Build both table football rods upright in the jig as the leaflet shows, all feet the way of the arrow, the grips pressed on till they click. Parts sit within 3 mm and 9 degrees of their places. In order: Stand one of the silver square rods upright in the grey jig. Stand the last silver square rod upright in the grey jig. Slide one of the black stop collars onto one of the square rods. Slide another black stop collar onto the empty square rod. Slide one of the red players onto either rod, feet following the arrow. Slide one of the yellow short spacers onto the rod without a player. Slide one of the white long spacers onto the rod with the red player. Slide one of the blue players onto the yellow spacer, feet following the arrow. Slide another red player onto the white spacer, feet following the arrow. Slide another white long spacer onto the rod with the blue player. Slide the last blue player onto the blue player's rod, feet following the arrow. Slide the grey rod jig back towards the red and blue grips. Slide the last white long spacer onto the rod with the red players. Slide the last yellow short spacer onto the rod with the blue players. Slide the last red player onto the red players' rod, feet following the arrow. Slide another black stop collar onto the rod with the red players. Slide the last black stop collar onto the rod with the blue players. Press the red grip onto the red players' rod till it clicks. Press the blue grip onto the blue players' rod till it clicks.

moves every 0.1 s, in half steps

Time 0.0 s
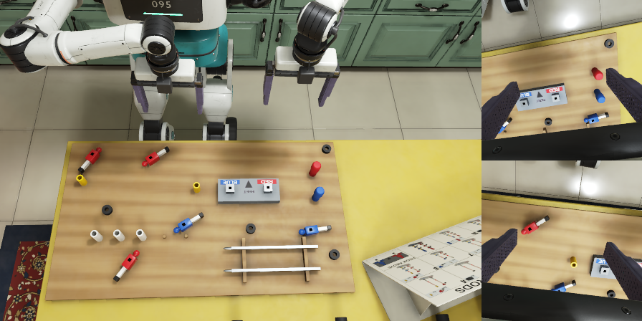C563 R473715395500600500600500499128e400666401 L549703395500600500600500499128e586637461

hold
hold
L502502495497502499500
L507504486493504499500
L512508478488504498500
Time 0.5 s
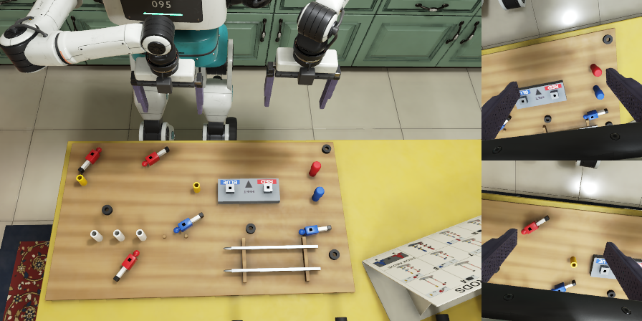C563 R473715395500600500600500499128e400666401 L550704393501600496600499497128e587638461

L515510468484506498500e506504508
L518512460481510495500e504504509
L523512451476514495500e506508510
L527510444473518492500e512512513
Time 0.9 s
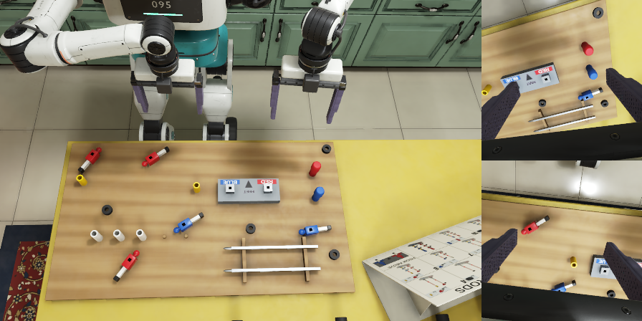C563 R473715395500600500600500499128e400666401 L555706384503598481599495489128e588639463

L527508439468520490500e514516514
L525504434465524488500e515518515
L522498428462530487500e514518518
L517494426459534484500e516522517
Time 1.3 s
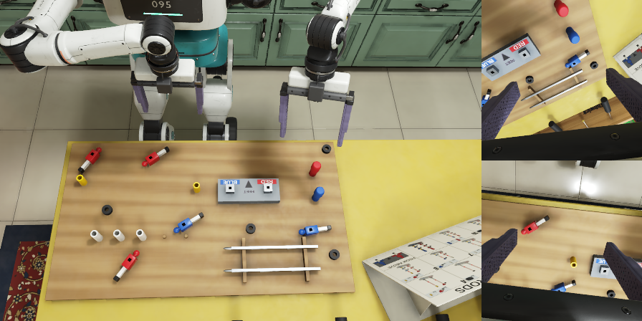C563 R473715395500600500600500499128e400666401 L560707369505589455594481472128e591643465

L509488427456538482500e518526518
L497480430454544478500e518528518
L481472434453550474500e518530518
L467464442450552473500e517530519
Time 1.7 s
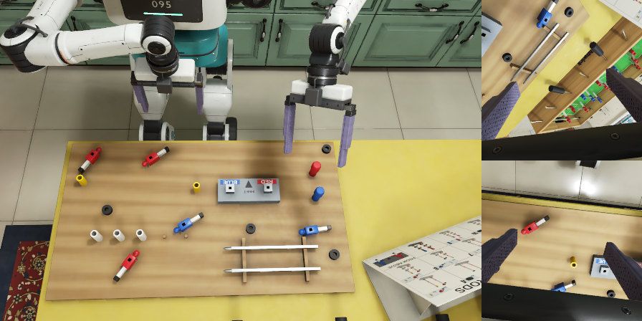C563 R473715395500600500600500499128e400666401 L558702354497568427575453453128e595648469

L454452452445554473500e519536520
L447436461443554472500e519542520
L449416471440548475500e519546520
L463396478437540478500e518548523
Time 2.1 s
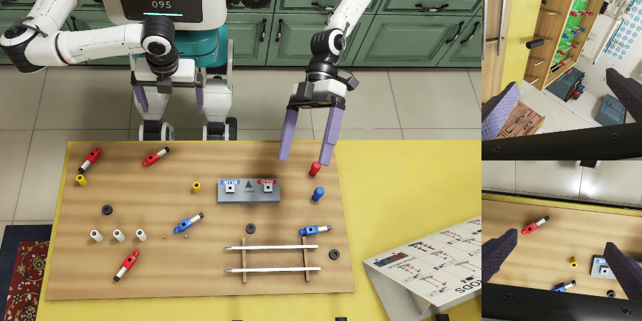C563 R473715395500600500600500499128e400666401 L547686346476533409544420459128e598656473

L476380488437534483500e517550521
L481380501437532483500e518560517
L474392515440532481500
L462414529445534477500
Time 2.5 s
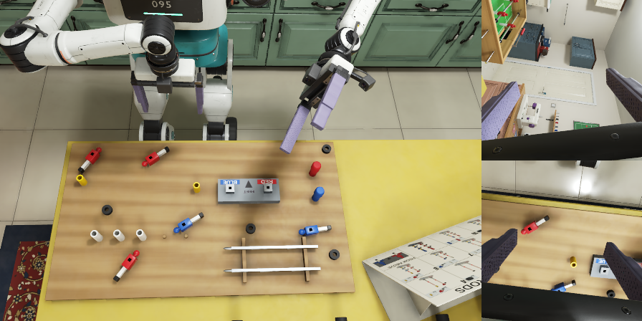C563 R473715395500600500600500499128e400666401 L542662348455496411524403492128e602667477

L451436538449536471500e510554492
L440460544453538465500e509558481
L433488547458538461500e506552474
L428512551463540457500e502540469
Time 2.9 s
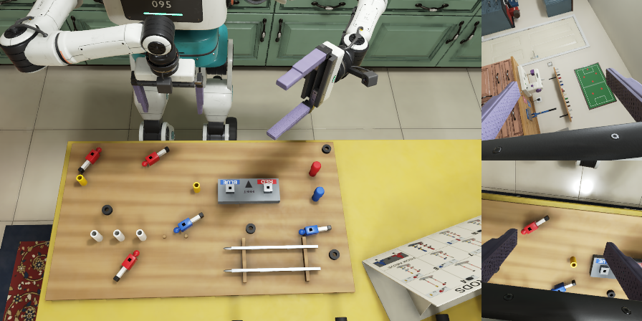C563 R473715395500600500600500499128e400666401 L528655358428485432499402522128e603678474

L429536553469540452500
L435556553474538448500e499528466
Re501498502 L446576548480536446500e496518465
L460588540485534443500e497514462
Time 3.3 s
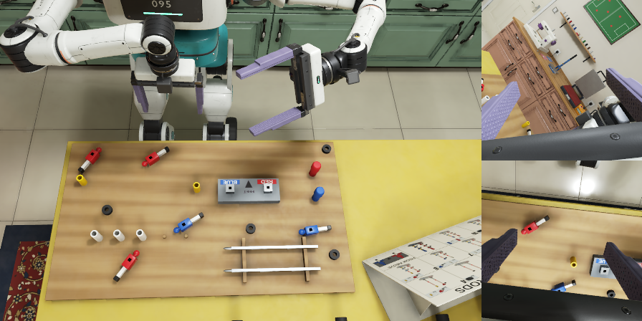C563 R473715395500600500600500499128e400666401 L515668369411506455473414543128e603684467

Re498500501 L475600534489530437500e494508459
L495606524494524438500e495504461
Re498500501 L514598514496520439500e494498464
L530592505499514440500e494494464
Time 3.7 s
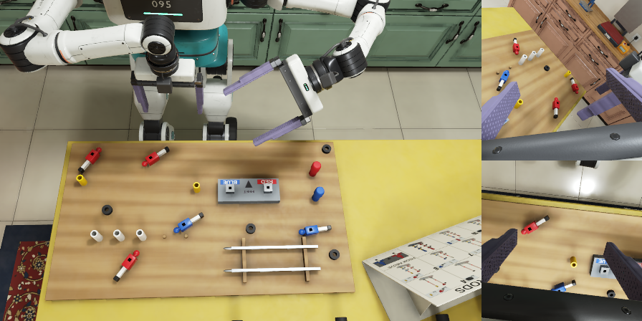C563 R473715395500600500600500499128e400666401 L516690373416546470445436554128e602685459

Re500502500 L544582497499510440500e493490466
L553572493501506444500e491490467
L563558489502502447500e491488473
Re500500500 L568546487501498450500e493484477
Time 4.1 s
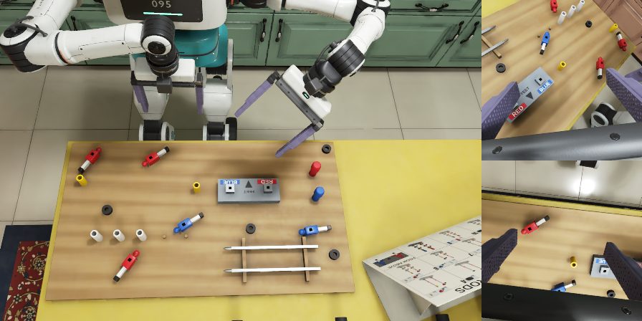C563 R473715395500600500600500499128e400666401 L528705371441576473426463556128e600683452

L566534486501496454500e493486479
L564524487500494459500e492486482
L562514487500494463500e492486482
L556506490502492469500e495488487
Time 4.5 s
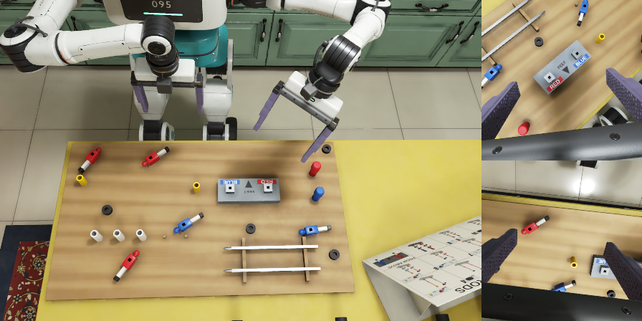C563 R473715395500600500600500499128e400666401 L542710368467590471416487553128e599680448

L547502494502494473500e496488491
L539500495500494478500e498490494
L528498495500496485500e498494496
L518500497500496489500e498496494
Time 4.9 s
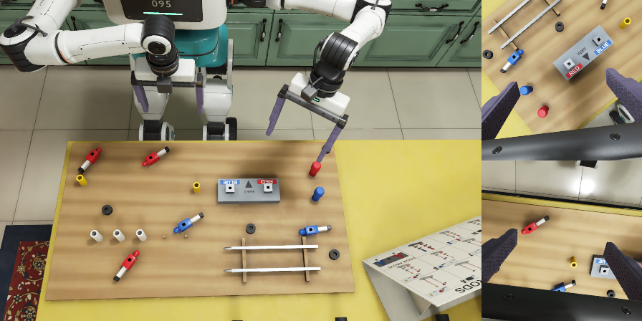C563 R473715395500600500600500499128e400666401 L549710367481593470413498550128e598677446

L508500499e499500498
Le501500502
L500500500
hold
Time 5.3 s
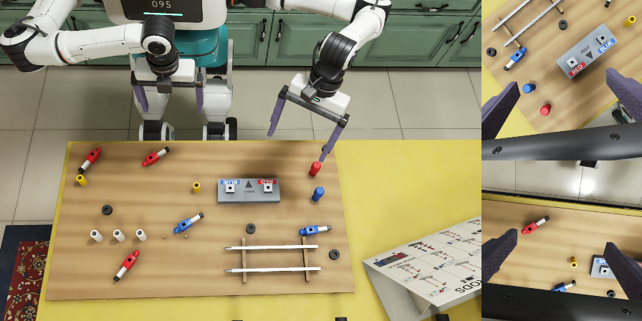C563 R473715395500600500600500499128e400666401 L550710367483594470413500549128e598677446

hold
B500500502
B500500509
B500500520
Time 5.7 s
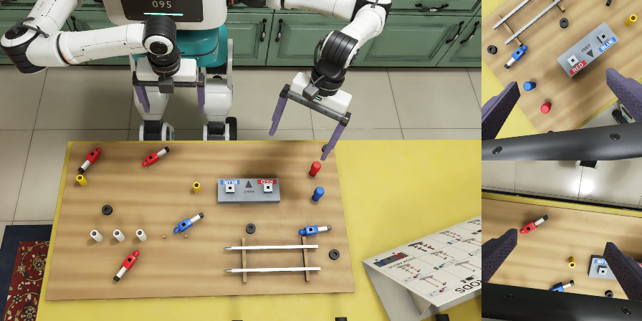C563 R475715395500600500600500500128e401666400 L552710369484594470412500547128e598677447

L503500501 B500500532
R503500501 B500500542
L503500501 B500500551
B500500559
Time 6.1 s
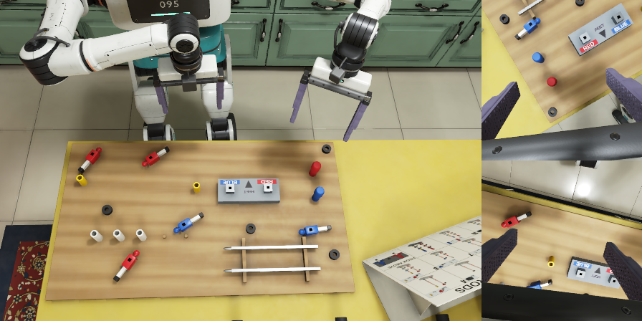C563 R487715398500600500599500514128e412666393 L568710382488594468406500535128e602677464

L501500502 B500500566
L501500502 B500500571
L501500502 B500500575
B500500577
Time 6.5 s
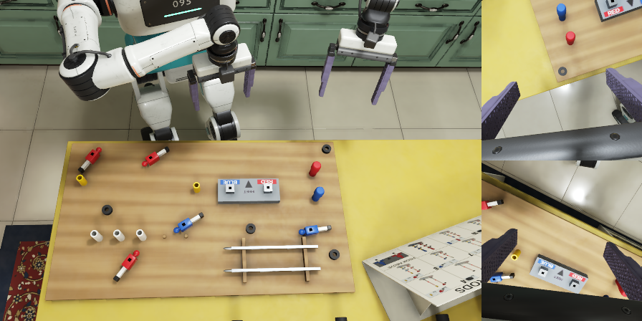C563 R507715405500600500593500536128e434666384 L589710407496594466401500513128e604677494

B500500578
B500500577
B500500574
B500500569
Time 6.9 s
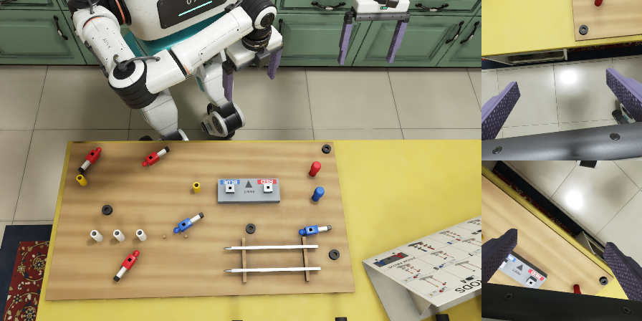C563 R525715416500600500583500556128e459666379 L605710438503594465401500490128e599677526

R500500500 B500500563
B500500555
L499500498 B500500547
B500500537
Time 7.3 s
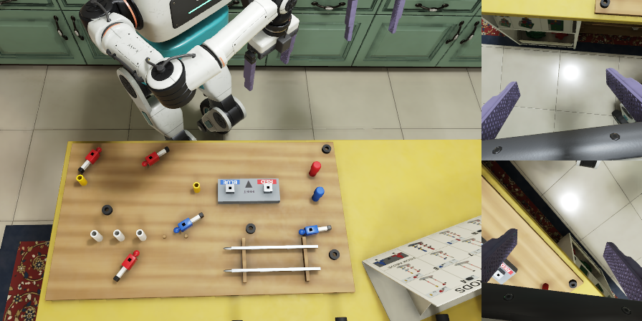C563 R535715426500600500574500568128e478666380 L611710459508594466403500476128e590677549

B500500527
R499500498 L499500498 B500500516
L498500496 B502500506
R499500498 B511500500
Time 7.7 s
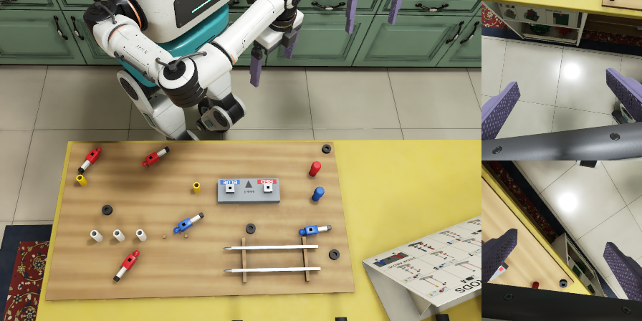C563 R538715429500600500570500572128e484666380 L612709466510594467405500470128e587677555

B525500499
B540500500
L506504498 B551500500
B556500500
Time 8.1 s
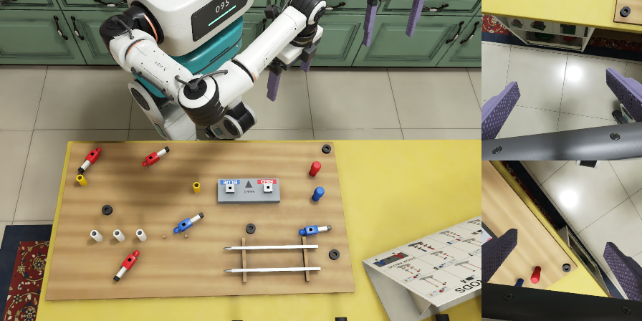C563 R552715416500600500570500572128e495666369 L626710453510594467405500470128e599677544

B554500500
B548500500
B537500500
B523500500
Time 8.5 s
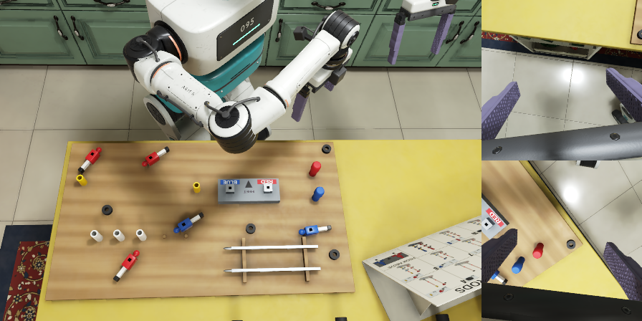C563 R566715402500600500570500572128e510666355 L640710439510594467404500470128e614677529

B508500498
B500500490
B500500476
R499500498 L498500496 B503500460
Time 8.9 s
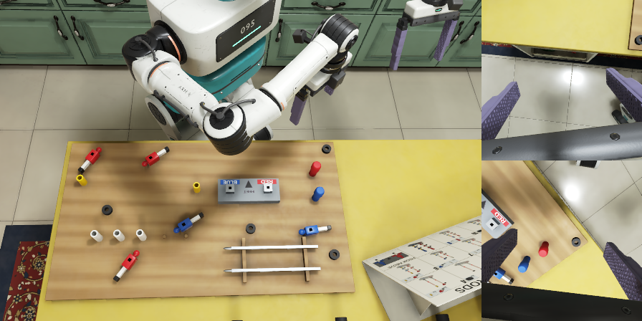C563 R563715399500600500573500568128e508666353 L639709432509594466403500475128e618677523

R500502496 B506500447
B507500438
B508499433
R499500498 L499500498 B508499430
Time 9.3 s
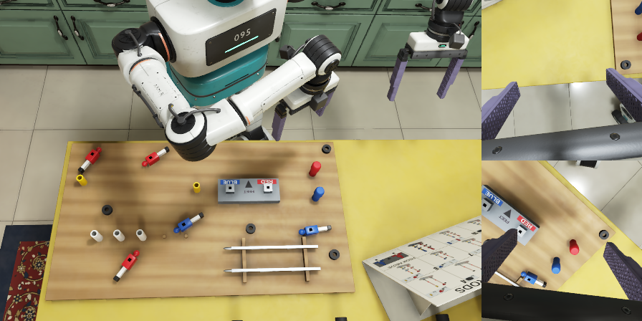C563 R552715384500600500585500553128e490666349 L632710401502594466400500494128e629677497

L499500498500502500500 B508500431
B507500435
L501498502500500500500 B506500443
B504500454
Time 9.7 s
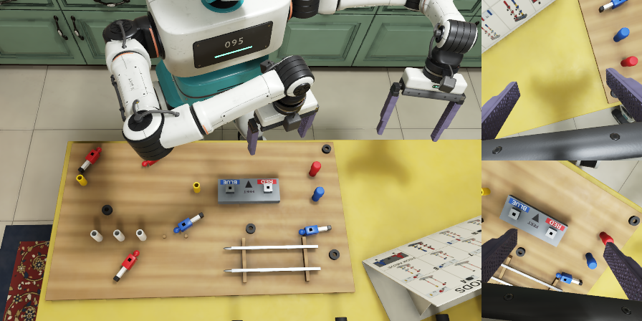C563 R538715372500600500593500536128e470666350 L620710374495594466401500514128e635677467

R501500502 L501500502 B503500468
B502500483
L503500503
R503500501
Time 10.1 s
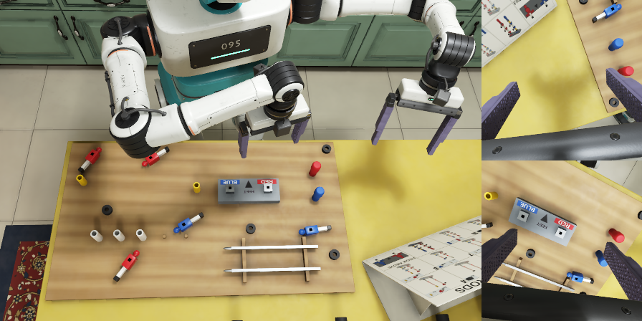C563 R535715370500600500595500531128e464666351 L617710368494594466402500518128e636677458

hold
hold
hold
R497498488500514500460e492486501
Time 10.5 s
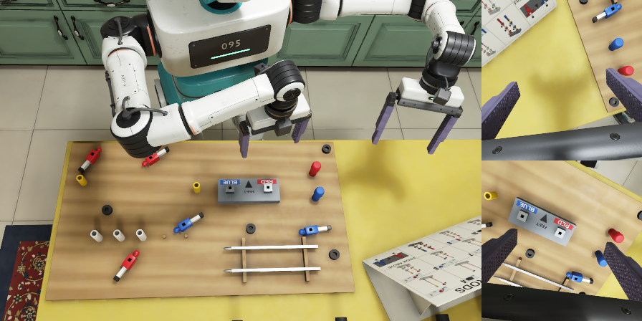C563 R535715369500600500595500530128e464666351 L617710368494594466402500518128e636677458

R493498477500532500460e482472503
R489498463500548500460e477476501
R490498454500560500460
R492500454500564500460
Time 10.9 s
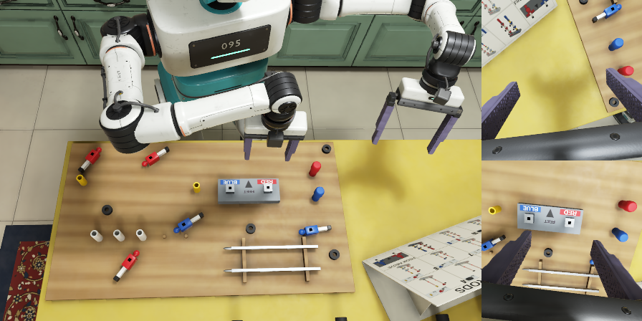C563 R533715361500600500600500492088e460661351 L617710368494594466402500518128e636677458

R494502455500566500460
R495504457498566501460
R496508458498566501469
R499510461498566501500
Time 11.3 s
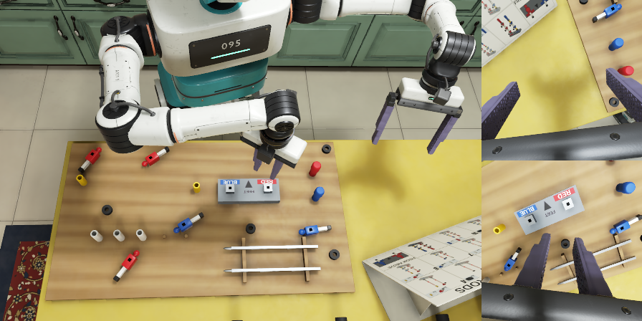C563 R532716352499600500583500444034e458661351 L617710368494594466402500518128e636677458

R498512464498566501500
R498514468496566502500
R496516469497566503500
R497518473497564503500
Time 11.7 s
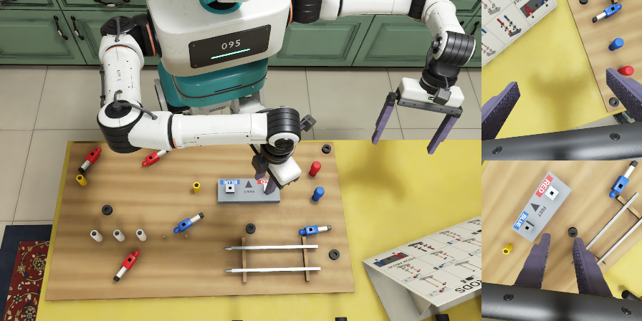C563 R531719345497600499551500414034e459661351 L617710368494594466402500518128e636677458

R498522475498566505500
R497522477498566505500
R495524478498566505500
R494524481498566505500
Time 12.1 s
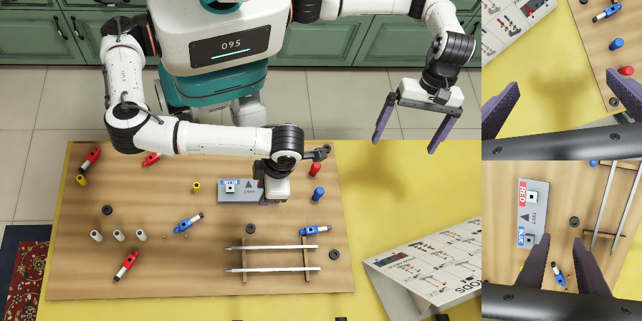C563 R530724340492600501497500400034e461662351 L617710368494594466402500518128e636677458

R496526484500566506500e510502502
R496526484502564506500
R496526484502564506500
R497528486503566507500
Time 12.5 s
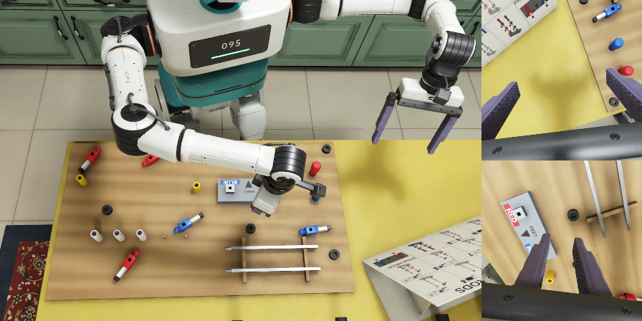C563 R529730336489599507449501414034e464664351 L617710368494594466402500518128e636677458

R497528488503566507500
R498528490505566507500
R498526490507566506500
R499528487509564505500
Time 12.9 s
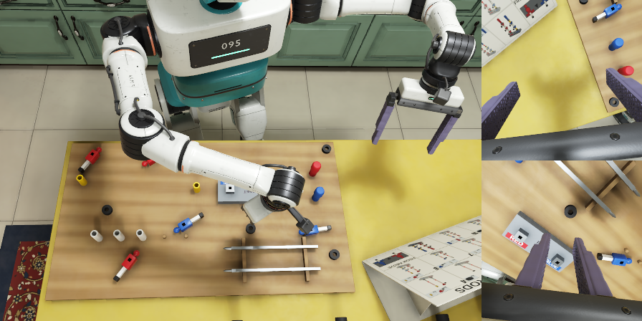C563 R529736334490598517414500450034e466668351 L617710368494594466402500518128e636677458

R502528488509564505500
R504528488508566503500
R505526485510566502500
R508526482511564500500
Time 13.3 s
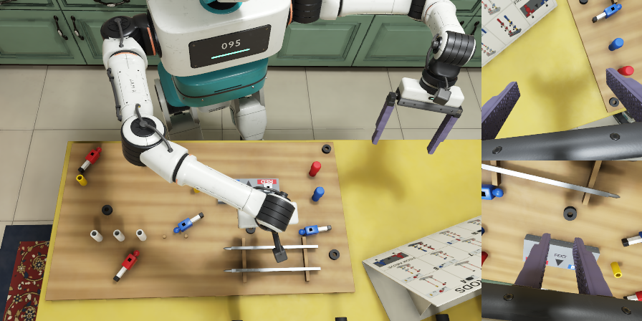C563 R530742331499596528400500497034e466673350 L617710368494594466402500518128e636677458

R509526481511564500500
R513524479512564497500
R516522476511564495500
R519522473511566495500
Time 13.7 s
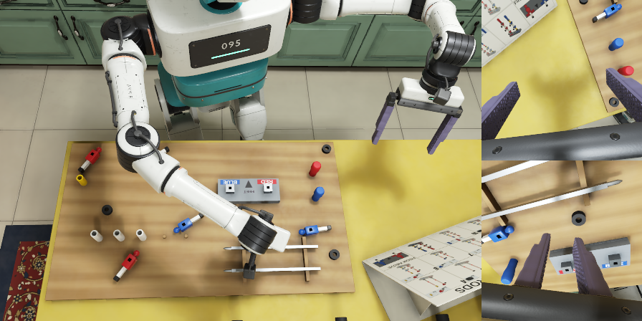C563 R533747326516593532411500545034e462679349 L617710368494594466402500518128e636677458

R521520467510566494500
R526520463511564491500
R531518459509564490500
R536518455508564488500
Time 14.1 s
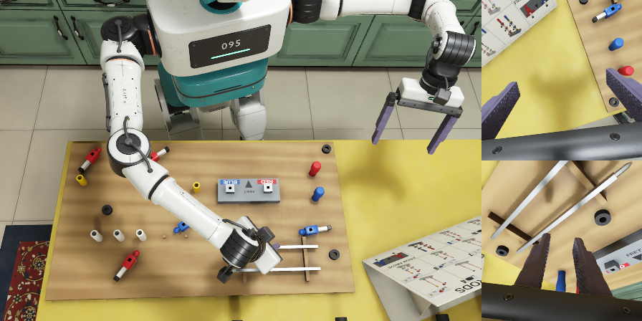C563 R539752318537589526443500582034e457683347 L617710368494594466402500518128e636677458

R538514452507564486500
R540514445505564485500
R542514444503560486500
R537510452502548488500
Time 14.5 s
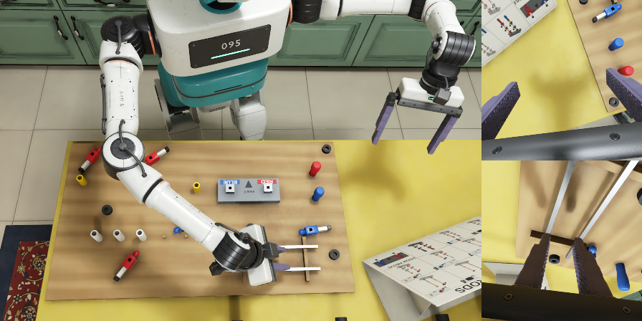C563 R548755306554584508485500599034e453686347 L617710368494594466402500518128e636677458

R529508466501536491500
R516504481
R504502494499506498500
hold
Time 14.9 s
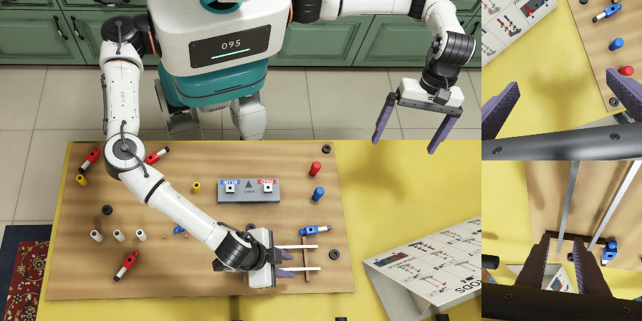C563 R551756303558582502498499600034e454687347 L617710368494594466402500518128e636677458

hold
R504514498498500501488
R508530499
R506544500
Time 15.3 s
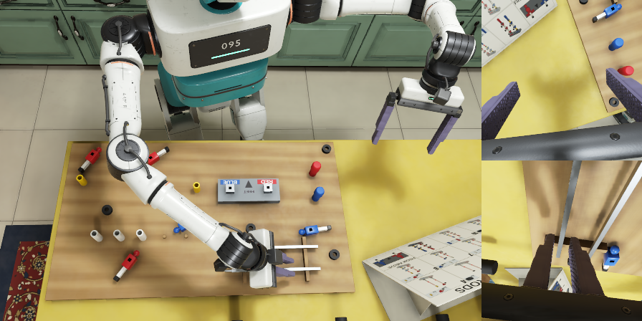C563 R552760302557582501498500600022e455689347 L617710368494594466402500518128e636677458

R502548499
R500540500
R500526500
R500512500
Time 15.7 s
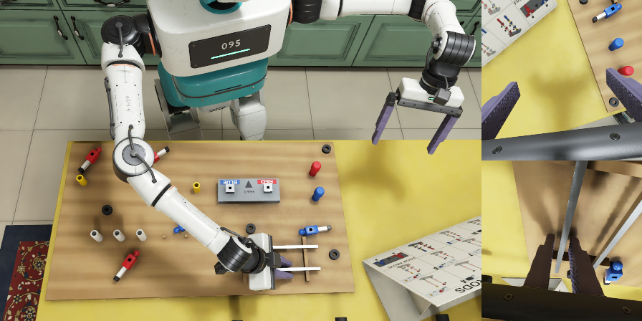C563 R552767302557582501498500600022e457694348 L617710368494594466402500518128e636677458

hold
hold
R500500500500500500478
hold
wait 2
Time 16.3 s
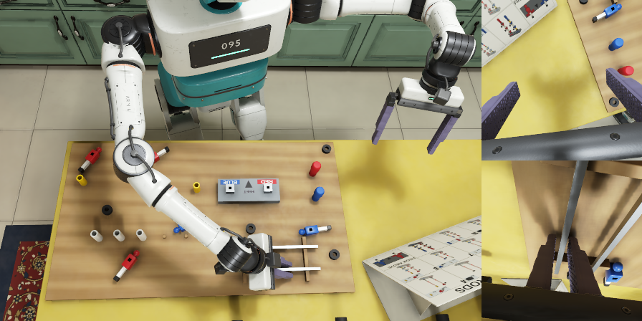C563 R552767302557582501498500600008e457694348 L617710368494594466402500518128e636677458

hold
hold
R500494500
R500470500
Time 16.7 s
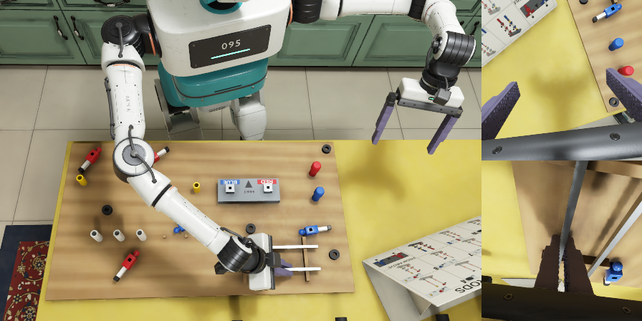C563 R552767302557582501498500600008e457694348 L617710368494594466402500518128e636677458

R500444500
R500430500
R500434500
R501460502
